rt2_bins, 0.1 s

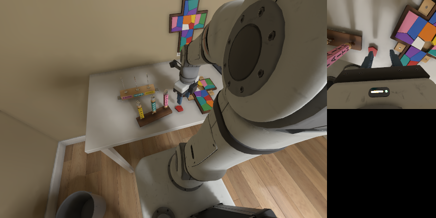R 337 -84 53, 1 0 -100, 45 -89 0, 48. Camera -8 128 527, 54 -18 -82, -31 -95 0

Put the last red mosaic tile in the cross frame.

0 125 131 128 128 128 159 144
